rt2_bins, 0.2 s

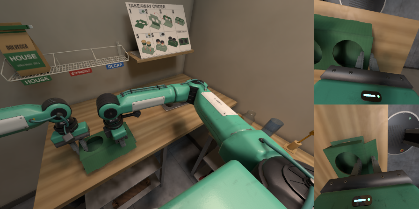R 459 -17 66, 0 -1 -100, -99 -12 0, 30. L 497 145 57, -17 0 -99, -8 100 1, 17. Base. Camera 130 -37 516, 70 -34 -63, -44 -90 0

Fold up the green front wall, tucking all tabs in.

0 131 128 126 128 129 128 205 128 128 128 128 128 128 238 128 128 128
